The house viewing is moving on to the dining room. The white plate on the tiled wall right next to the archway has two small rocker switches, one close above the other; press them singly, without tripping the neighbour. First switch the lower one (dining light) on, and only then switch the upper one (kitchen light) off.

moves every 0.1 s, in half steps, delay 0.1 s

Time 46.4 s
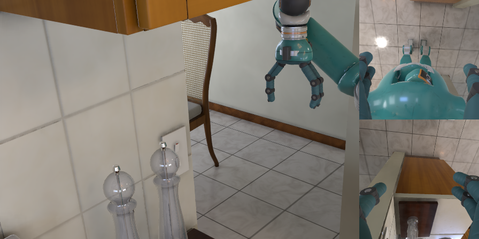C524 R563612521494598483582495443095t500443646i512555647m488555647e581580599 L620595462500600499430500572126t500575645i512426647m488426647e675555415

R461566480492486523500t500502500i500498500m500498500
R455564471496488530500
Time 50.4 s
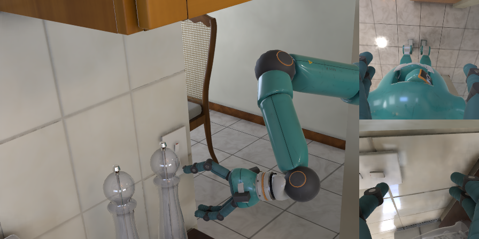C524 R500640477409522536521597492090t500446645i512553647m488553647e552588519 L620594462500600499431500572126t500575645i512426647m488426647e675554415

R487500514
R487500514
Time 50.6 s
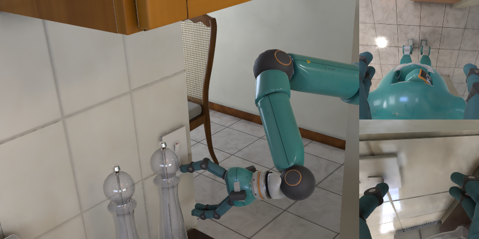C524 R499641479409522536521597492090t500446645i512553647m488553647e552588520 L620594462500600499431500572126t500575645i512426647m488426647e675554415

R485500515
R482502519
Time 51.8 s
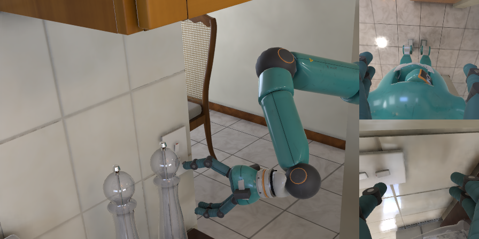C524 R503636475409522536521598492092t500443646i512553647m488553647e554585518 L620595462500600499431500572126t500575645i512426647m488426647e675554415

R495452505
R487468516
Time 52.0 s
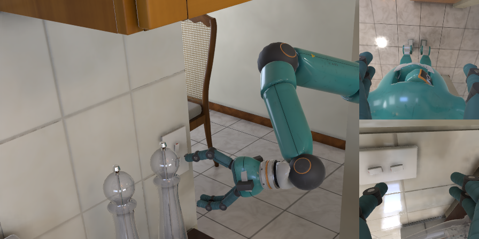C524 R502630475409523536521597491090t500445646i512553647m488553647e554583520 L620595462500600499431500572126t500575645i512426647m488426647e675554415

R485484517
R485494515
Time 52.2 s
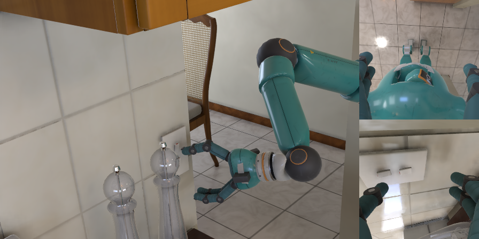C524 R500628477409523536521597491090t500446646i512553647m488553647e554582523 L620595462500600499431500572126t500575645i512426647m488426647e675554415

R485500514
R485500514
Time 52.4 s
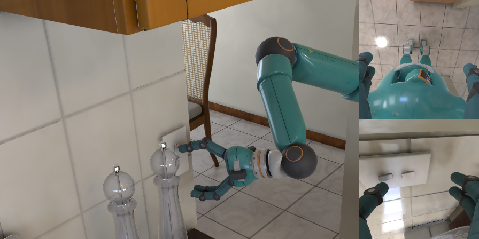C524 R499628478409523536521597492090t500446646i512553647m488553647e554582523 L620595462500600499431500572126t500575645i512426647m488426647e675554415

R487498514
R485496517
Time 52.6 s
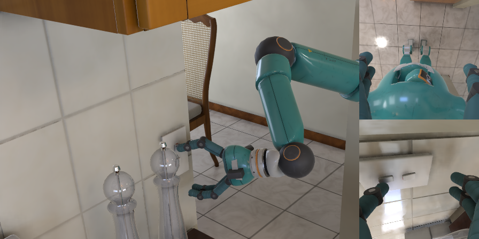C524 R498627479409522536520598492089t500446645i512553647m488553647e553582525 L620595462500600499431500572126t500575645i512426647m488426647e675554415

R487498514t500499500
R488500512
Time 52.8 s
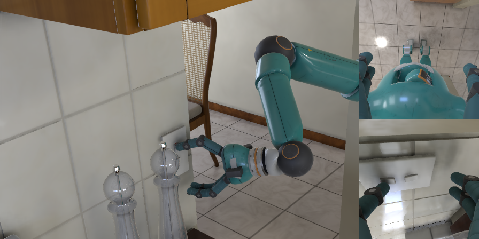C524 R498627480409521535520598493087t500448645i512553647m488553647e553581526 L620595462500600499431500572126t500575645i512426647m488426647e675554415

Rt500497500
Rt500496500
R490502510t500491500i500504500m500504500
R498502502t500480499i500512500m500512500
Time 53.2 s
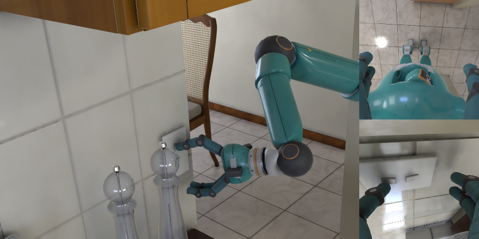C524 R498627480409521535520598493087t500449645i512553647m488553647e553581526 L620594462500600499431500572126t500575645i512426647m488426647e675554415

R510502492t500469497i500520500m500520500
R531500475t500477497i500515500m500515500
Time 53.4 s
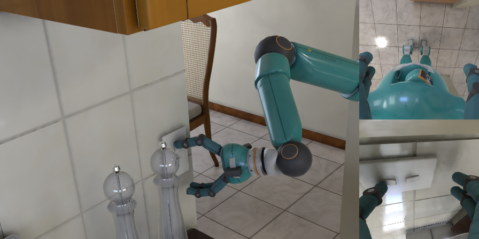C524 R498627480409521536520598492109t500435645i512561647m488561647e554582525 L620594462500600499431500572126t500575645i512426647m488426647e675554415

R547496464t500493500i500509500m500509500e515490466
R559492466t500504502
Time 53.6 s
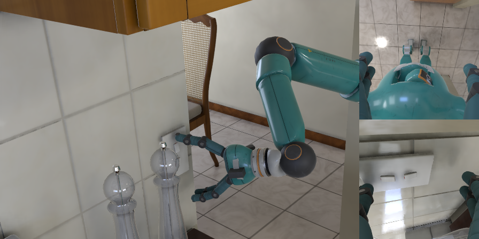C524 R502627477409522536521597492126t500419643i512572647m488572647e555581521 L620595463500600499431500572126t500575645i512426647m488426647e675554415

R568488474t500506502i500501500m500501500e523480464
R568486482e533464467
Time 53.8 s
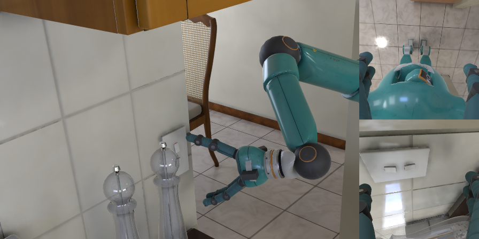C524 R509626473409522536521597492126t500423645i512574647m488574647e557579517 L620595462500600499431500572126t500575645i512426647m488426647e675554415

R561484489e538458469
R548488495e528470479
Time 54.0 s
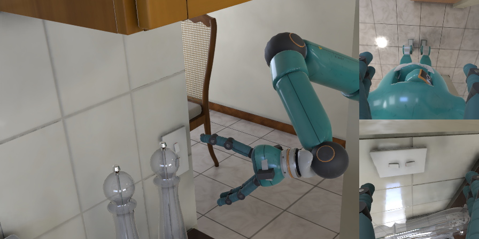C524 R516624471409522536521597492126t500425645i512574647m488574647e562574514 L620595462500600499431500572126t500575645i512426647m488426647e675554415

R535490496e521478488
R525494497e521482484
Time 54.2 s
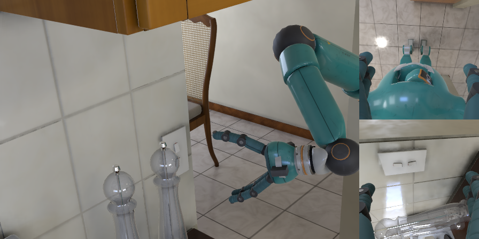C524 R521623471409522536521597492126t500425645i512574647m488574647e564571513 L620594462500600499431500572126t500575645i512426647m488426647e675554415

R517496495e519486483
R509498498
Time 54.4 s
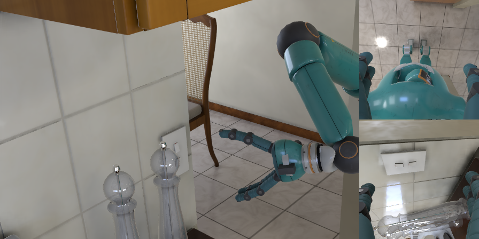C524 R524622470409522536521597492126t500425645i512574647m488574647e566570511 L620595462500600499431500572126t500575645i512426647m488426647e675554415

hold
hold
